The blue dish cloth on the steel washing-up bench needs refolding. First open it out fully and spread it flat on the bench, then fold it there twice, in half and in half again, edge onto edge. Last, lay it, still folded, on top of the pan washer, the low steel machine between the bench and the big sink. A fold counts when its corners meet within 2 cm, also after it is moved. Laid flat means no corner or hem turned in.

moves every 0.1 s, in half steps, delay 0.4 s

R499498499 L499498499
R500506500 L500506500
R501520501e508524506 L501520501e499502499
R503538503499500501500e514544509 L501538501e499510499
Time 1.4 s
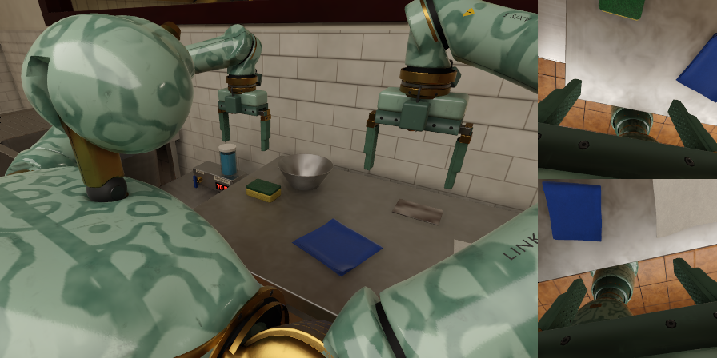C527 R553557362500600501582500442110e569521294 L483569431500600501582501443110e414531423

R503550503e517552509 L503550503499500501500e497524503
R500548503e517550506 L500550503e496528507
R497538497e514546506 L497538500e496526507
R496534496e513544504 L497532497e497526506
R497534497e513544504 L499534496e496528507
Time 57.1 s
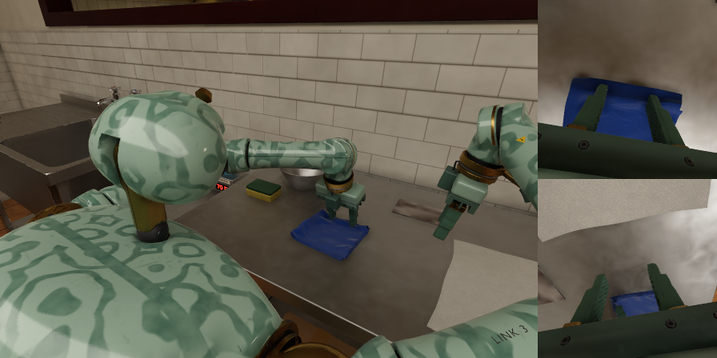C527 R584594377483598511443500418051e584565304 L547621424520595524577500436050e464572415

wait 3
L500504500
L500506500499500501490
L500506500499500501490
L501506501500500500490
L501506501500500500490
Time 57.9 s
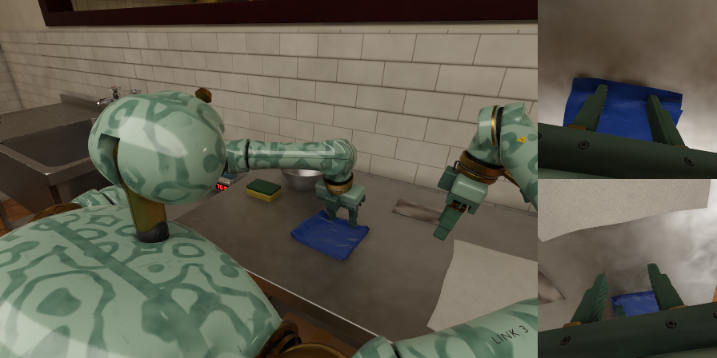C527 R584594377483598511443500418051e584565304 L547621424520595524577500436050e463572415

L503506503500500500490
L503506503500500500490
L503506503500500500490
L501506504500500500490
L501504504500500500494
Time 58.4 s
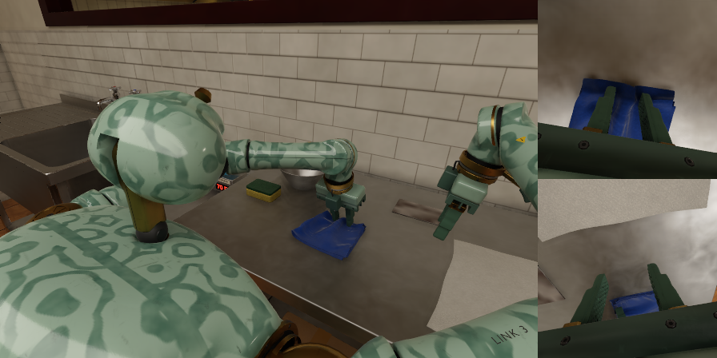C527 R584594377483598511443500418051e584565304 L547621424520595524577500436022e464572415

L501504501500500500494
L500498500
L497476497
L493450496
L485430493
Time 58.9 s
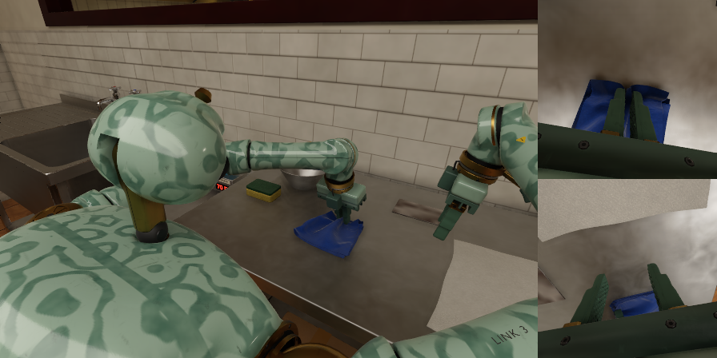C527 R584594377483598511443500418051e584565304 L547621425520595524577500436008e464573415

L475418494
L463412497
L458404496
L455402496
L458408496
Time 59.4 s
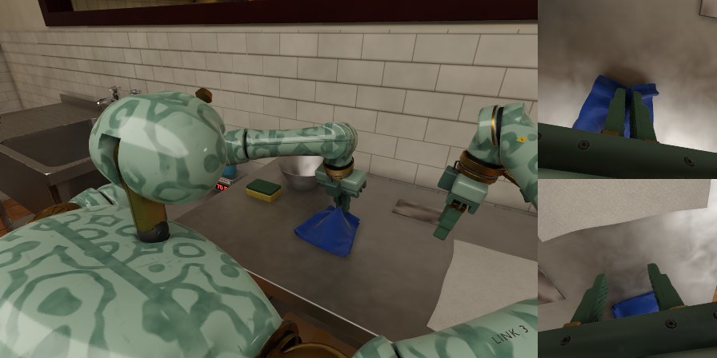C527 R584594377483598512443500418051e584565304 L545609424520595524577500436008e463567414

L475444500
L492482500
hold
hold
hold
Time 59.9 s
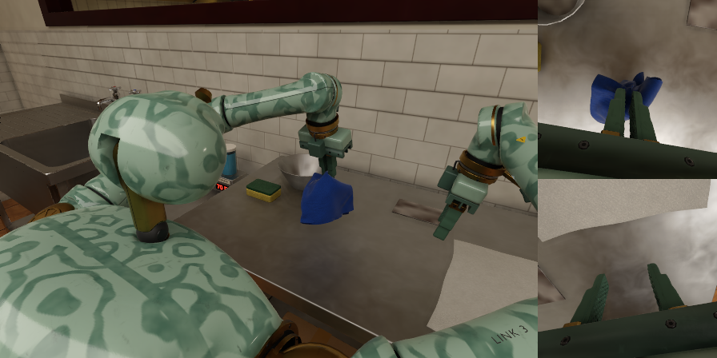C527 R584594377483598512443500418051e584565304 L534584423521595524577499436008e454553416

hold
hold
hold
hold
hold
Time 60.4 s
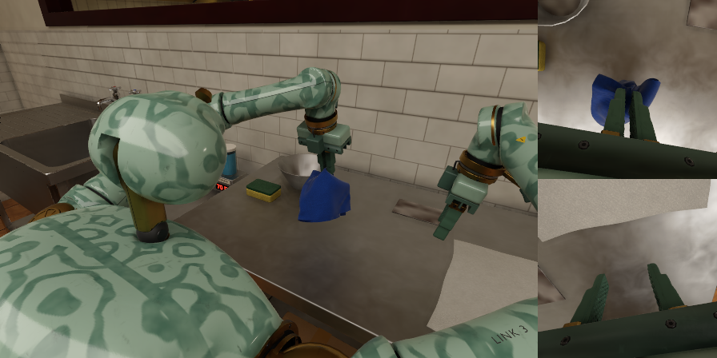C527 R584594377483598511443500418051e584565304 L534584423520595524577500436008e454551415

hold
hold
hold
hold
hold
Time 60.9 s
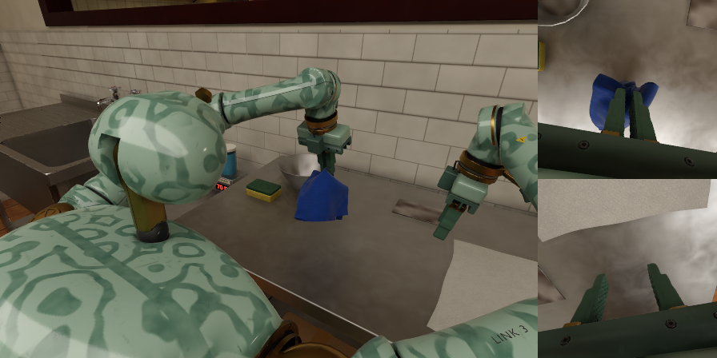C527 R584594377483598511443500418051e584565304 L534584423520595524577500436008e454551415

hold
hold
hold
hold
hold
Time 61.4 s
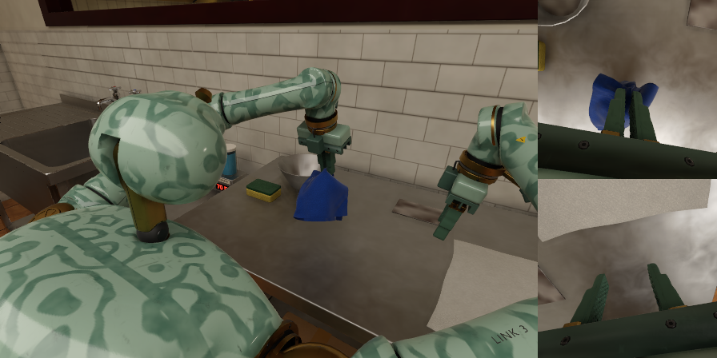C527 R584594377483598511443500418051e584565304 L534584423520595524577500436008e454551415

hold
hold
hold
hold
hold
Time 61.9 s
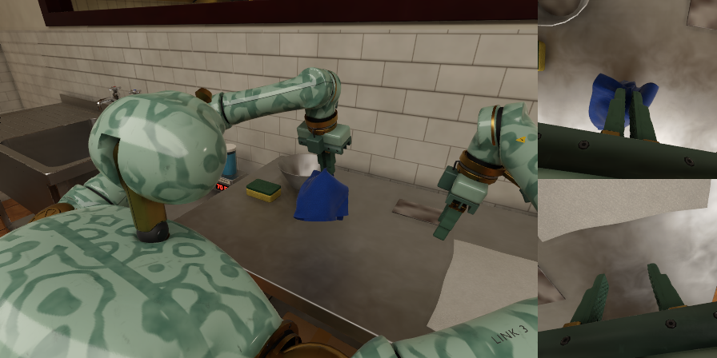C527 R584594377483598511443500418051e584565304 L534584423520595524577500436008e454551415

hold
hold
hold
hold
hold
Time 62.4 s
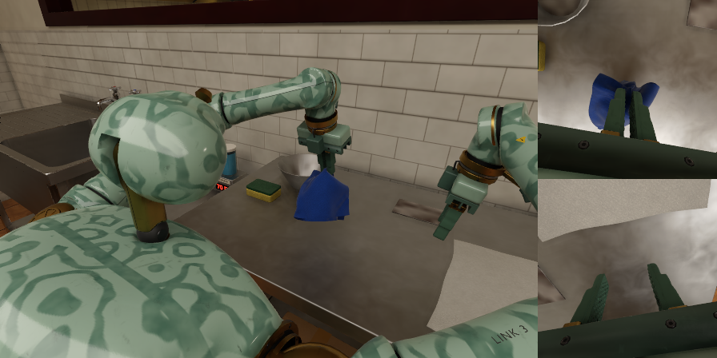C527 R584594377483598511443500418051e584565304 L534584423520595524577500436008e454551415

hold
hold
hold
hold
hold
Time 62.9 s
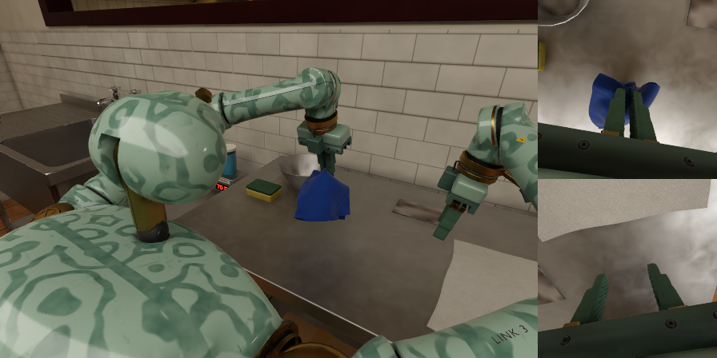C527 R584594377483598511443500418051e584565304 L534584423520595524577500436008e454551415

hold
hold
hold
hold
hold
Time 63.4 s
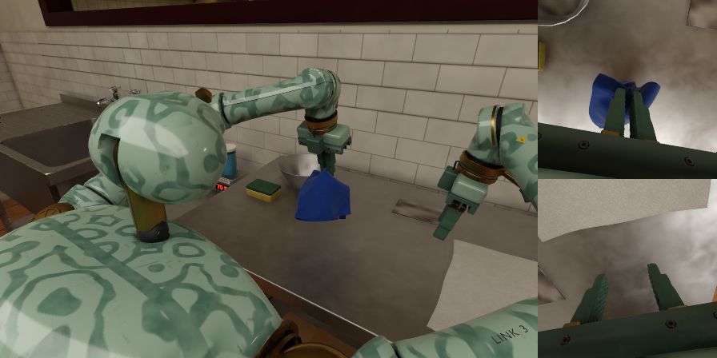C527 R584594377483598511443500418051e584565304 L534584423520595524577500436008e454551415

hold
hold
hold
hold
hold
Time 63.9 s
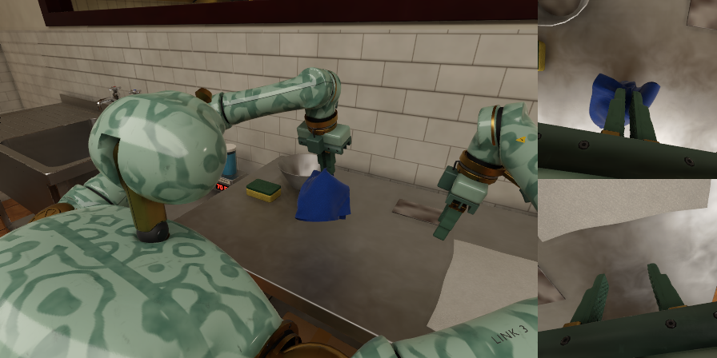C527 R584594377483598511443500418051e584565304 L534584423520595524577500436008e454551415

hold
L456498515500498500500
L413496531500496500500
L398494538500496500500
L396494536500496500500
L399496534500496500500
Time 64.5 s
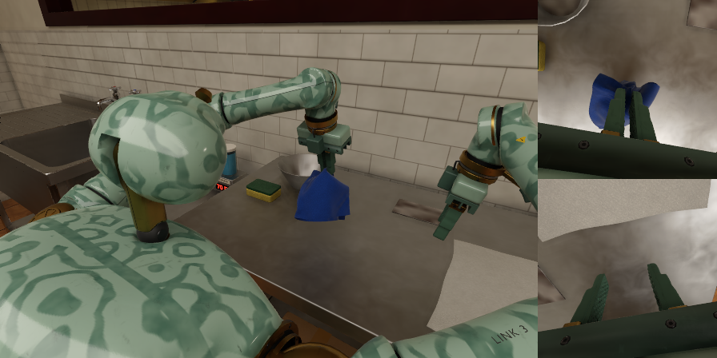C527 R584594377483598511443500418051e584565304 L534584423520595524577500436008e454551415

L398496535500496500500
L399496537501496501500
L399496537501496501500
L399494537500496500500
L398496538500496500500
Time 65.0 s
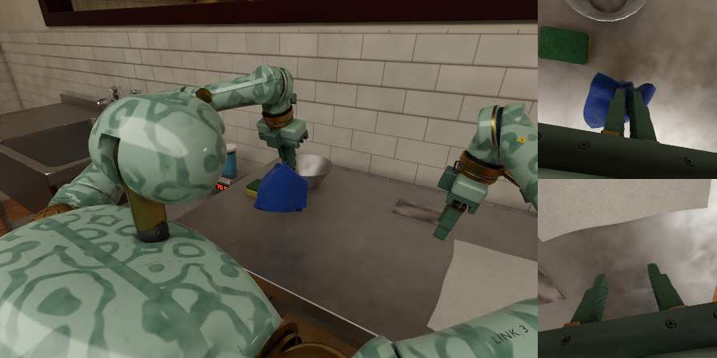C527 R584594377482598512443499418051e584565304 L509583433520595525579499438008e428550428

L399500539501496501500e412528501
L400502541501494501500
L403504541
L403506544500498500500
L403508546
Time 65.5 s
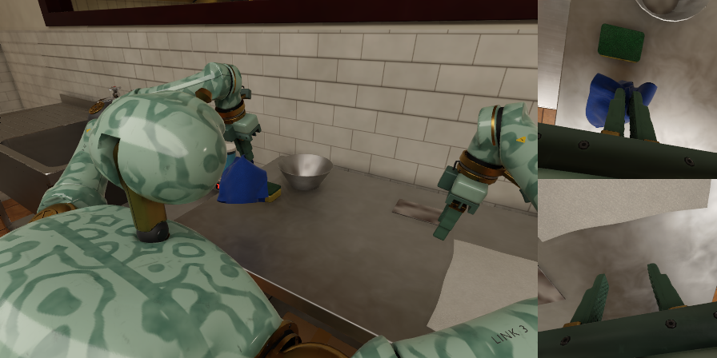C527 R584594377483598511443499418051e584565304 L481582443520594527581499441008e402553431

L406510547
L410512548
L410514551
L410516551
L411516552
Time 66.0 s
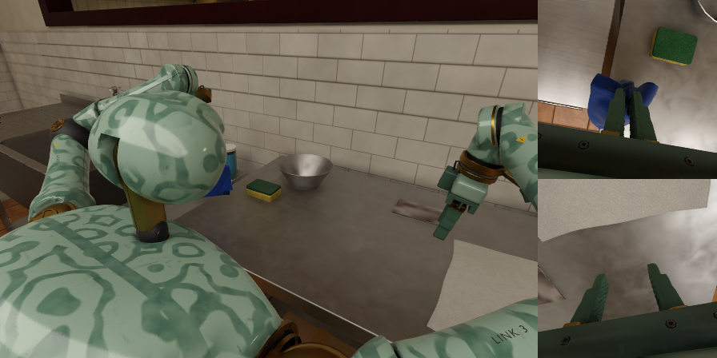C527 R584594377483598511443500418051e584565304 L454584455520594528582499443008e379563428

L410516554
L410518551
L411524549
L417534547
L429554541503500500500
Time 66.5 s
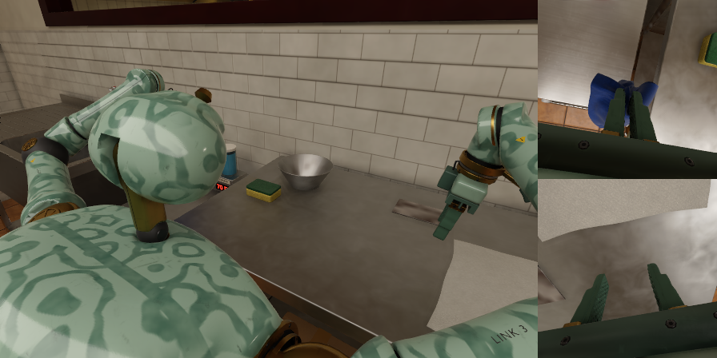C527 R584594377483598511443500418051e584565304 L429588469520594527582499443008e364572422

L441572534
L463586522
L480598511
L491602503
L500602500
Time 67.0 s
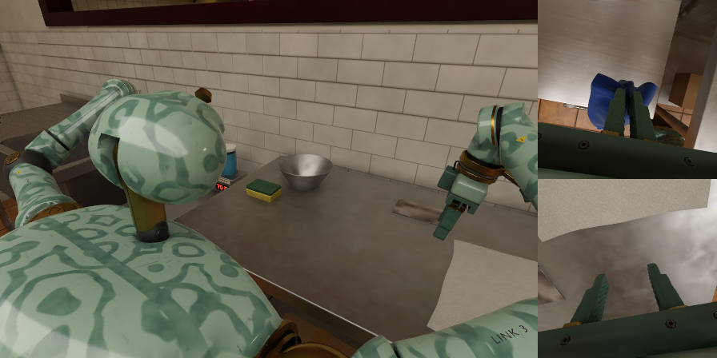C527 R584594377483598512443500418051e584565304 L406598483519594527582500443008e356578416

L507598504
L510592513
L517580523
L525568532
L528562537
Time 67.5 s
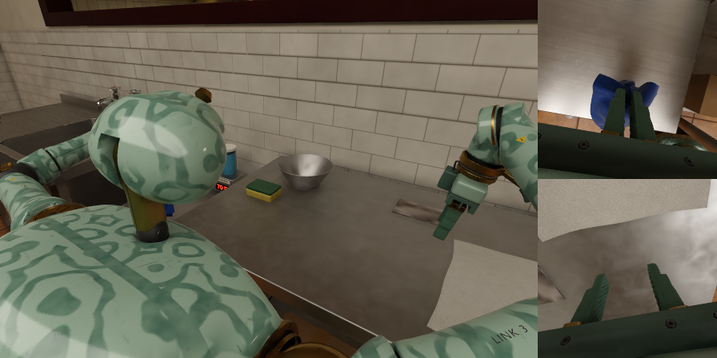C527 R584594377483598511443500418051e584565304 L400625486519594528582500443008e351583411

L529560539501498499500e540508536
Re501508501 L529558539e545508538
L529556539
L528550534
L524538530
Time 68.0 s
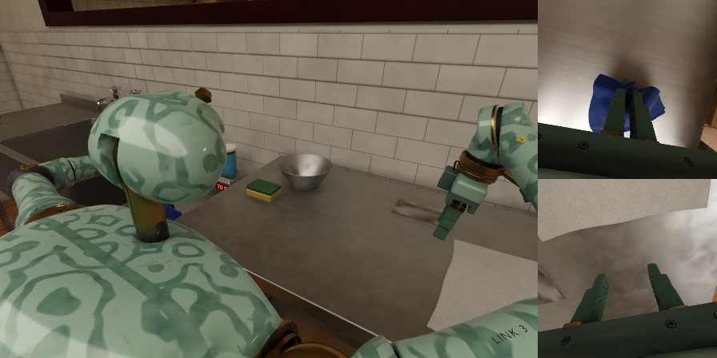C527 R584594377483598511443500418051e584565304 L405647493519594528582500443008e357586417

L519528526
L517524523
L510514513
hold
hold
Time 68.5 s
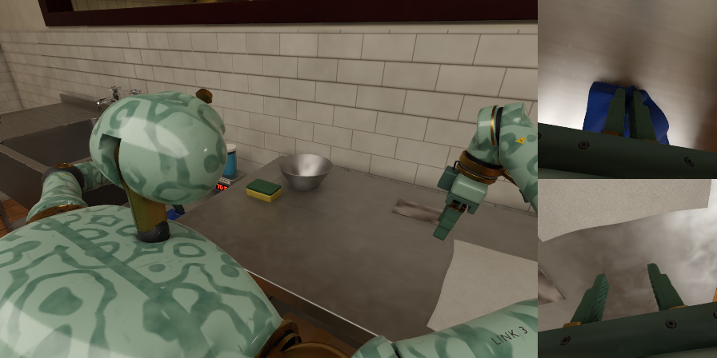C527 R584594377483598511443500418051e584566304 L412662503519594528582500443008e369590426

hold
hold
L500504500499500501511
L501504501499500501530
L504504501500500500500
L503504500500500500520
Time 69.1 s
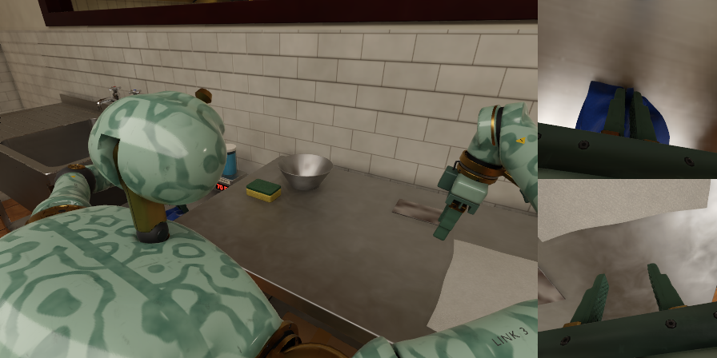C527 R584594377483598512443500418051e584566304 L414665506520594528582500443008e374592429

L503504500
L501500501
L499478499
L497450494
L495426483499500501500
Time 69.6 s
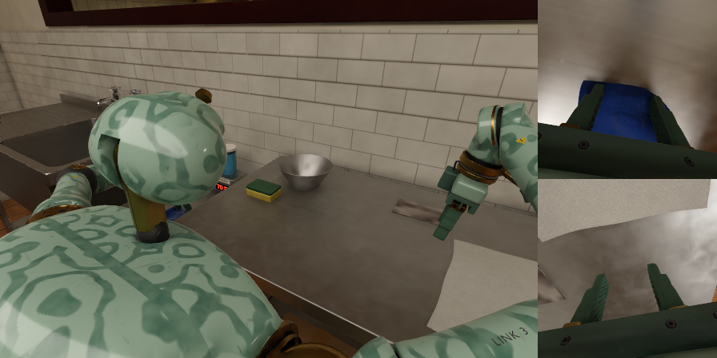C527 R584594377483598512443500418051e584566304 L415665507520594528583500444058e375592429

L491416470496500504500
L485408456490500507500
L483404442487500507500
L480400436486500508500
L478400435484500510500
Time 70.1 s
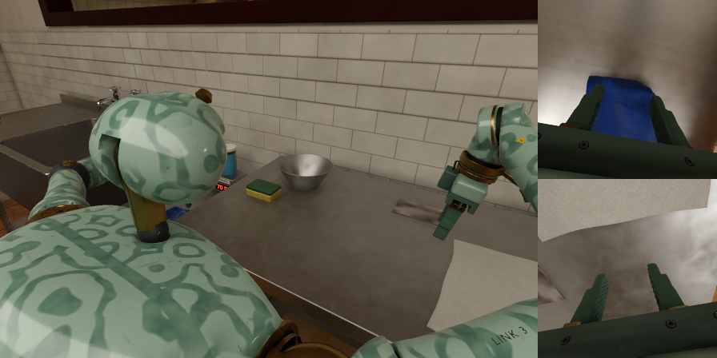C527 R584594377483598511443500418051e584566304 L414653505519594527582500443058e371589428

L480398433484502510500
L481406437487502510500e485474487
L488442462490500507500
L495480486
hold
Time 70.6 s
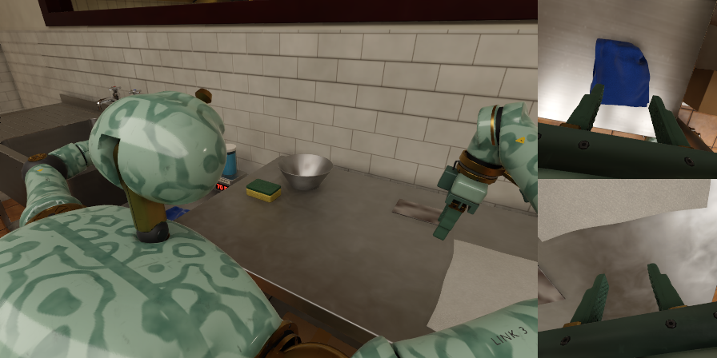C527 R584594377483598511443499418051e584566304 L409627489511598516583500444058e362582422

hold
hold
hold
hold
hold
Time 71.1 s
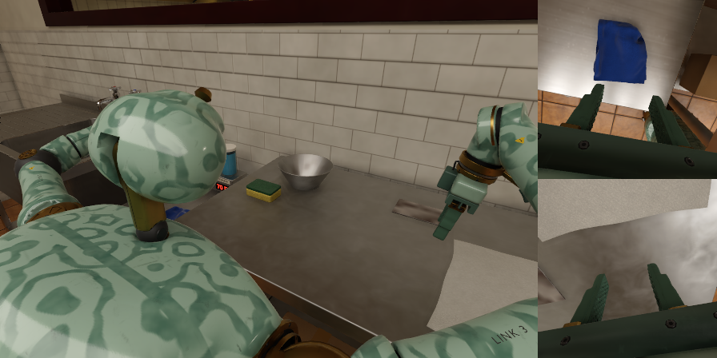C527 R584594377483598511443499418051e584566304 L407617482508599511583500444058e360578420

hold
hold
hold
hold
hold
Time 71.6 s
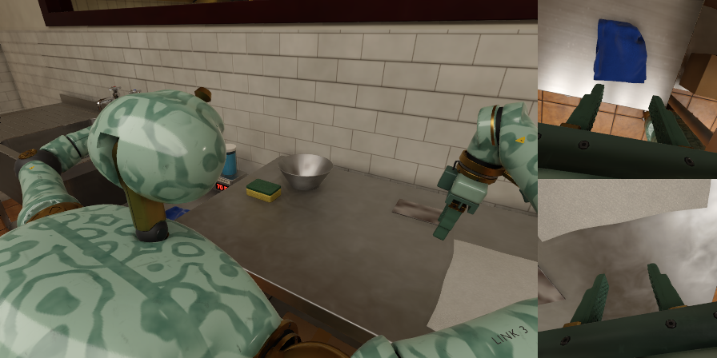C527 R584594377483598511443500418051e584566304 L407617482508599511583500444058e360578420

hold
hold
hold
hold
hold
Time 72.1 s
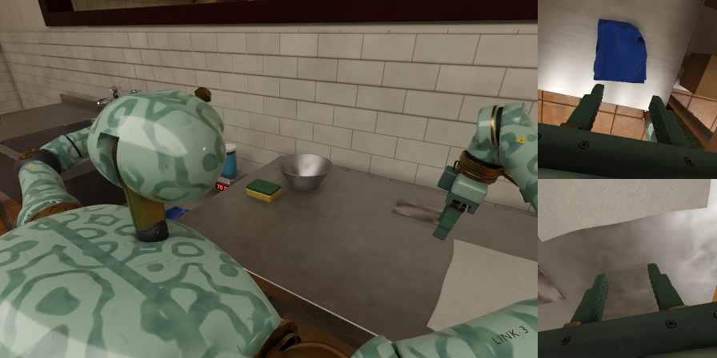C527 R584594377483598511443500418051e584566304 L407617482508599511583500444058e360578420

done
